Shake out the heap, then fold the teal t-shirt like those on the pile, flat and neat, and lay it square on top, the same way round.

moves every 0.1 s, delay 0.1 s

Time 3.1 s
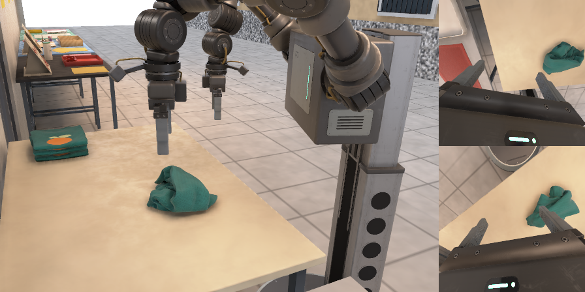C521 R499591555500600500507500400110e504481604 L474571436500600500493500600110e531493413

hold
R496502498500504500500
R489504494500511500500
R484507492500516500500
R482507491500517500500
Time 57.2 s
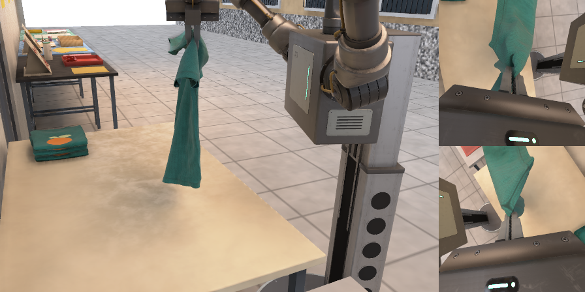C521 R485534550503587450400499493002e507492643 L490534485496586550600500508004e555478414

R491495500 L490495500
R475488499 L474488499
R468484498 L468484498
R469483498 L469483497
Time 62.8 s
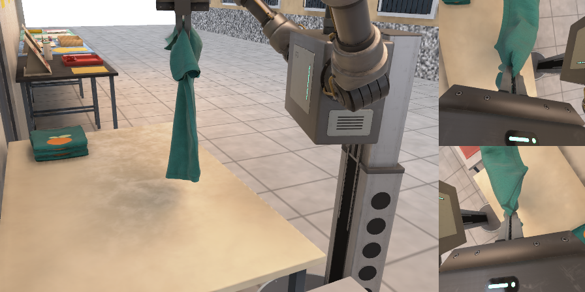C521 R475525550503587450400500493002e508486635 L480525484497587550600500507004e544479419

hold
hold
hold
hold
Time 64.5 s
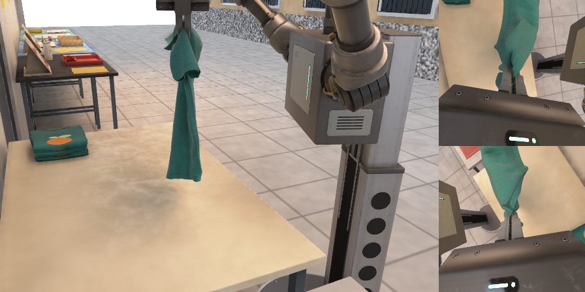C521 R475525550503587450400500493002e508486635 L480525484497587550600500507004e544479419

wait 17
R500500504 L500500496
R500500507 L501500493
R500500509 L501500491
R500500509 L501500492
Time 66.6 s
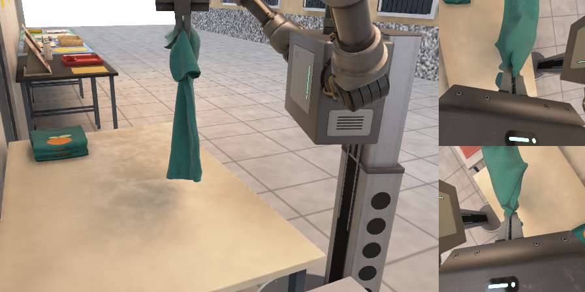C521 R475525551503587450400500493002e509486637 L480525482496586550600500507004e545479418

R500500509 L501499491
R499500508 L501499492
R500499505 L500500495
R500499502 L500500498
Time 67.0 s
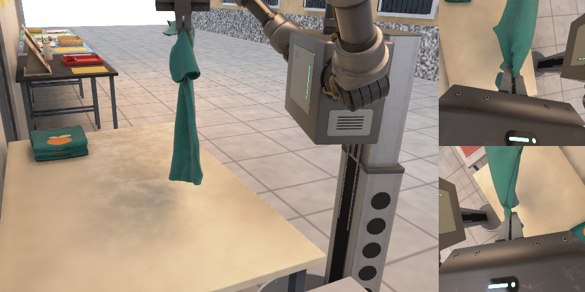C521 R475526555503587450400500493002e510486639 L480525479497587550600500507004e546479417

hold
hold
hold
hold
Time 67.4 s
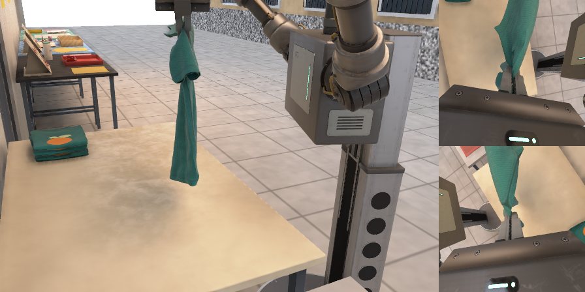C521 R475525555503587450400500493002e510486639 L480525479497587550600500507004e546479417

R501499500 L501499500
hold
hold
hold
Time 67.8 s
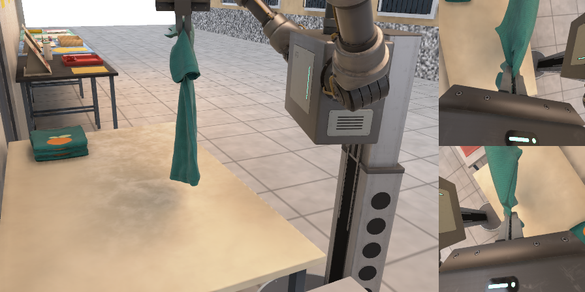C521 R475525555503587450400500493002e510486639 L481525479497587550600500507004e546479417

hold
hold
hold
hold
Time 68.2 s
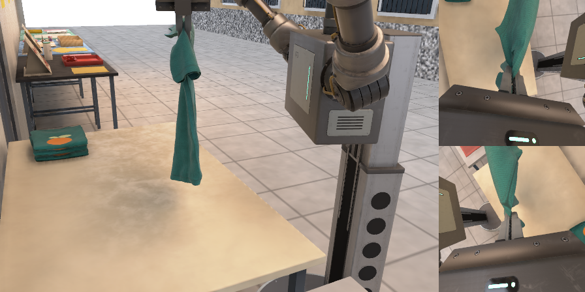C521 R475525555503587450400500493002e510486639 L481525479497587550600500507004e546479417

hold
hold
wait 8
B499500504
B497500517
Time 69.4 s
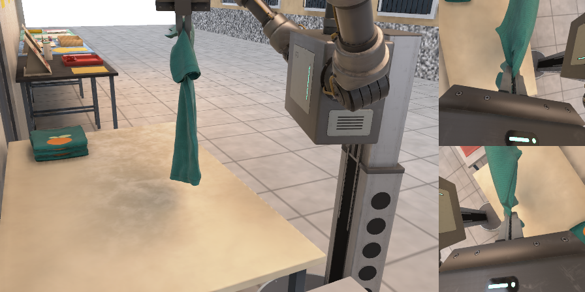C521 R475525555503587450400500493002e510486639 L481525479497587550600500507004e547479417

B494500535
R502500498 L502499497 B491500551
R503499496 B490499559
L503499497 B490499560
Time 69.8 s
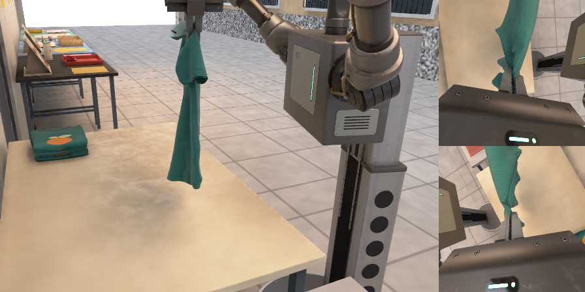C521 R476526542509586451402500482002e500486627 L491525467491587549598500518004e567479412

B491500550
B493500535
B496500516
R498500504 L497500504 B491500503
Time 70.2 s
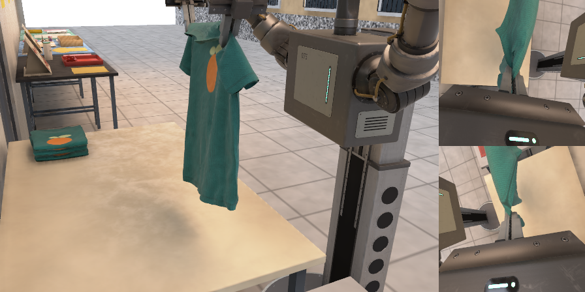C521 R481525526515587453405500469002e494486616 L506525453484586548595500531004e584479410

B477500498
B462500499
B454500500
B455500500
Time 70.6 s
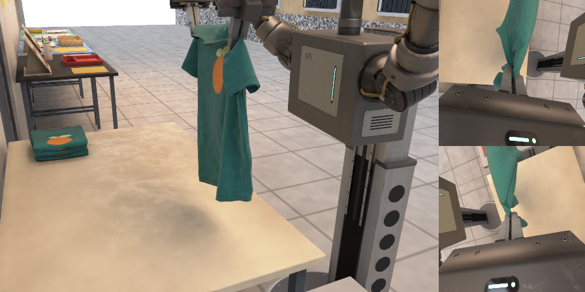C521 R489526530516587453405501469002e507486621 L513526457485587548595499531004e596479415

R504498501 B463500500
B479500500
hold
hold
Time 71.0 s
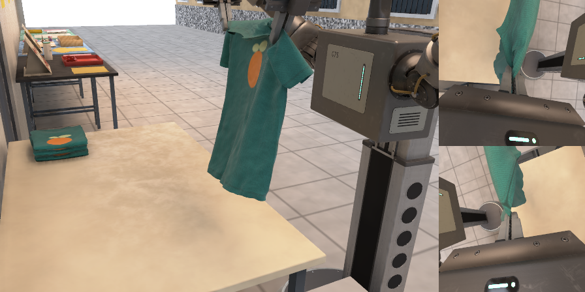C521 R506524535514587452405499469002e517486625 L530524462484587547595501531004e607479418

L496502498
hold
hold
hold
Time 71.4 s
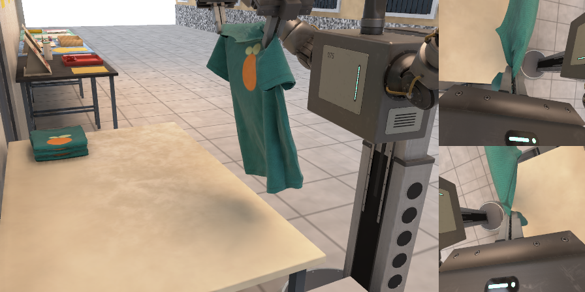C521 R503525534515587452405500469002e517486624 L527525461485587548595500531004e606479418

hold
hold
hold
hold
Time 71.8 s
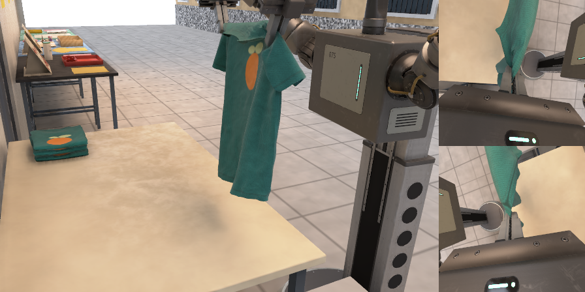C521 R503526534515587452405500469002e517486624 L527525461485587548595500531004e606479418

hold
hold
hold
hold
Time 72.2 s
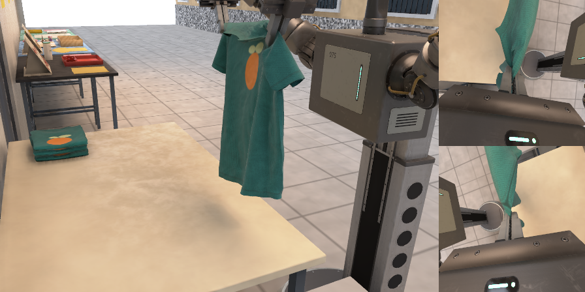C521 R504525534515587452405500469002e517486624 L528525462484587548595500531004e606479418

hold
hold
hold
hold
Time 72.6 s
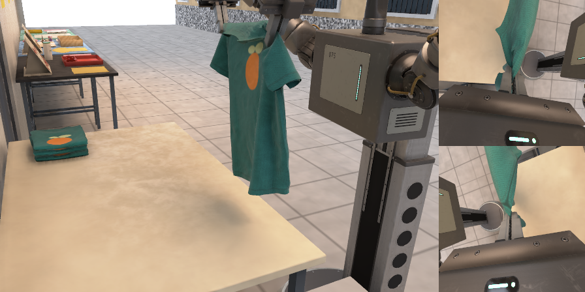C521 R504525534515587452405500469002e517486624 L528525462484587548595500531004e606479418

hold
hold
hold
hold
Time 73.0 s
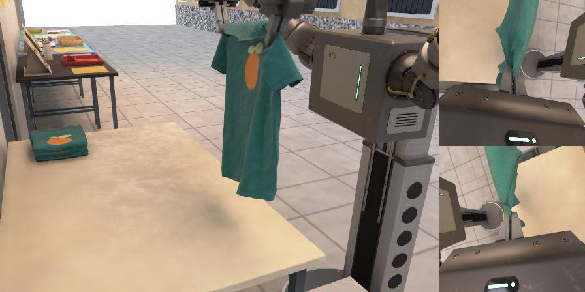C521 R504525534515587452405500469002e517486624 L528525462484587548595500531004e606479418

hold
hold
hold
hold
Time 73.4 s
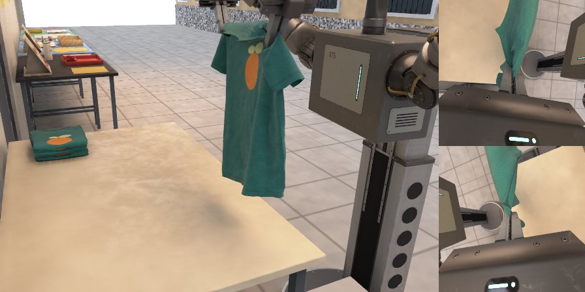C521 R504525534515587452405500469002e517486624 L528525462484587548595500531004e606479418

hold
hold
hold
hold
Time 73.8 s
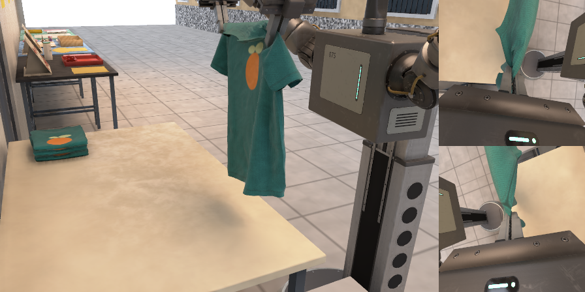C521 R504525534515587452405500469002e517486624 L528525462484587548595500531004e606479418

hold
hold
hold
hold
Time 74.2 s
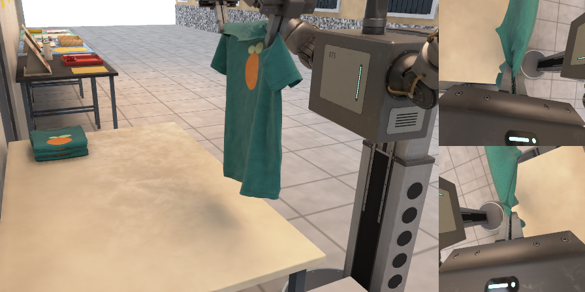C521 R504525534515587452405500469002e517486624 L528525462484587548595500531004e606479418

hold
hold
hold
hold
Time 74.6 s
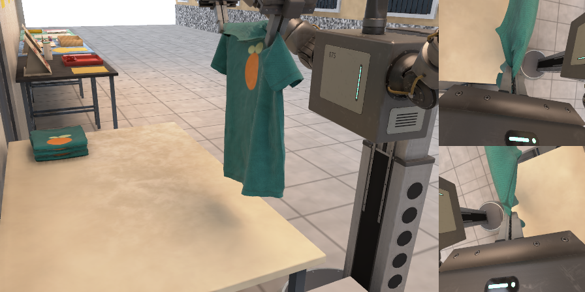C521 R504525534515587452405500469002e517486624 L528525462484587548595500531004e606479418

hold
hold
hold
hold
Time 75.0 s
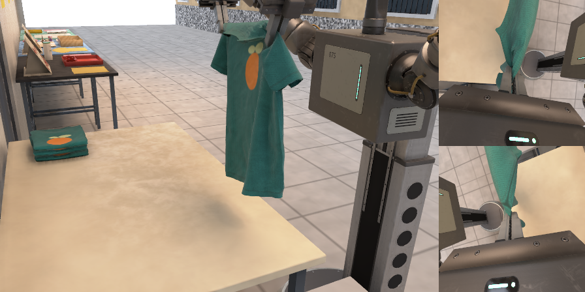C521 R504525534515587452405500469002e517486624 L528525462484587548595500531004e606479418

hold
hold
hold
hold
hold
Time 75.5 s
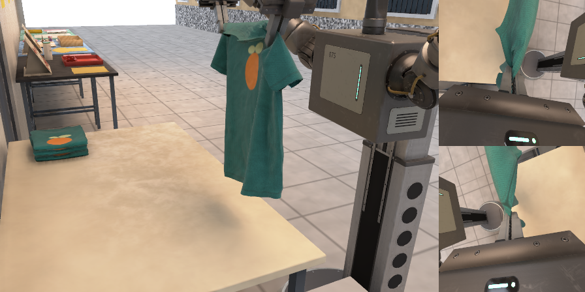C521 R504525534515587452405500469002e517486624 L528525462484587548595500531004e606479418

hold
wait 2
R506500505501499498500 L508500505501499498500
R512500510501498497500 L516500510501498497500
R515500513501498496500 L521500513501497496500
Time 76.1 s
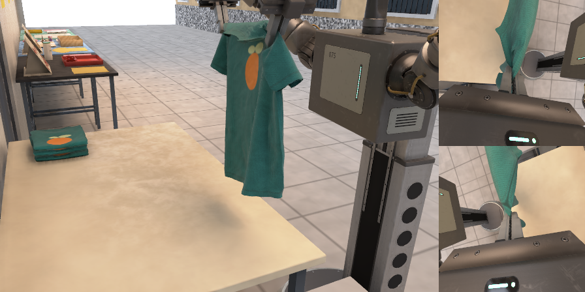C521 R505526535517587453405501468002e517487626 L529525463486586548595498532004e608479417

R515499513501498496500 L522499514501498496500
R515500513502497496500 L522500514502498496500
R514500512502497496500 L521500513502498496500
R514500512502497496500 L521500512502497496500
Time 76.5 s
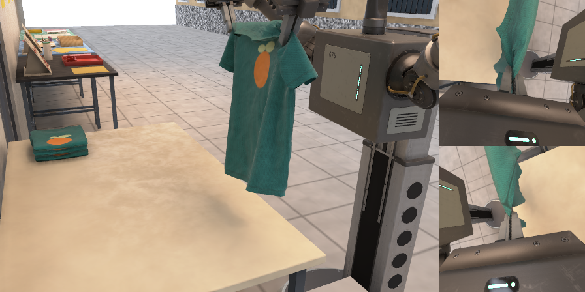C521 R511525541523587455406507465002e517488630 L538525469488586549593493535004e612481414

R515499512502497496500 L521500513502497496500
R515499513502498496500 L521500514502498496500
R515500513501498495500 L521499514502498496500
R514500513501498495500e504501511 L521500513501498495500
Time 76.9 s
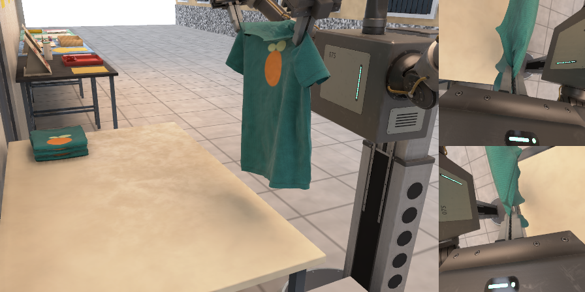C521 R517525545529586458408513463002e518489633 L546525474491586551592487538004e615483411

R514500512502497496500e508497511 L520500513501498495500
R515499512502497496500e508497510 L520500513502498496500
R516500512502497496500 L521500513502497496500
R517502511502498495500 L521502511502498495500
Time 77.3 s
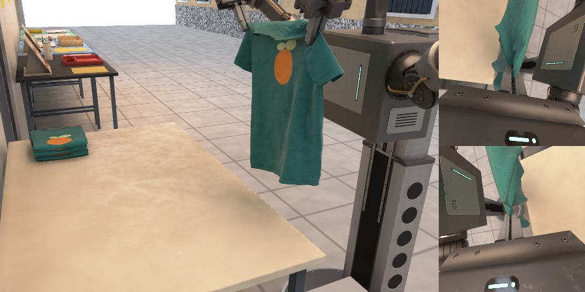C521 R523525550535585461410519460002e520488637 L554525479494585552590481541004e618486409

R518503510502500494500 L520503510503500494500
R518505510502500494500 L519504509503500494500
R519505509503500494500 L519505508503500493500e499513490
R520504509503500494500 L520505508503500494500
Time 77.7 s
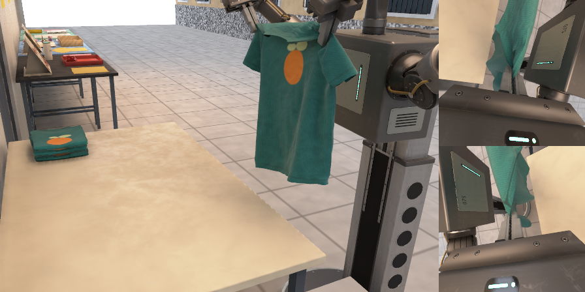C521 R530527555542583464412527460002e519492641 L563527484500584555587473541004e619490405

R520505508503500494500 L520506508503500494500
R515511506 L515511506502500496500
R509518504 L509517504
R504522503500499499500 L504522502
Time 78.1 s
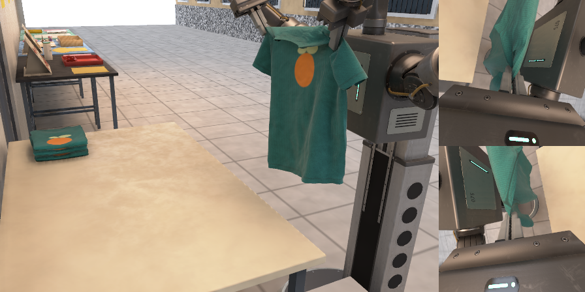C521 R537530557547582467414533461002e517498644 L569530486505582557585467540004e619494402

R503523503 L504523502
R504523502500500499500 L504522501
R504522502 L505521501
R503521501 L503521501e495509495
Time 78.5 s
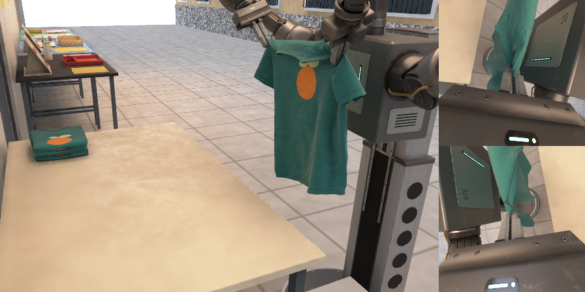C521 R538540558548581467415534460002e514504647 L571540487505582558585466540004e619497400

R501521501 L501521501
R499521500 L499522499
R499522500 L499522499
R499521500 L499521499
